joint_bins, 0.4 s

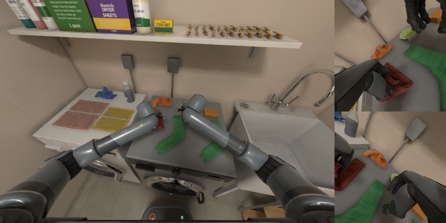R joints 31 36 -43 108 19 -79 54, 599 -108 958, 0 1 -100, 100 2 0, 37, tips 16 20 123, 26 74 125, 6 74 125, -15 74 121. L joints 35 36 -52 103 23 -74 55, 587 72 909, -6 1 -100, -99 13 7, 4, tips 18 -40 122, 25 -60 125, 6 -60 125, -13 -54 121. Torso joints 722. Base. Head 0 46. Camera 131 0 1478, 70 0 -72, 0 -100 0

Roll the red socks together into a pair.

128 128 128 128 128 128 128 100 128 128 128 128 128 128 128 128 128 128 128 128 149 114 134 99 162 108 116 0 128 128 128 128 128 128 128 128 128 128 128 128 128 128 128 128 128 128
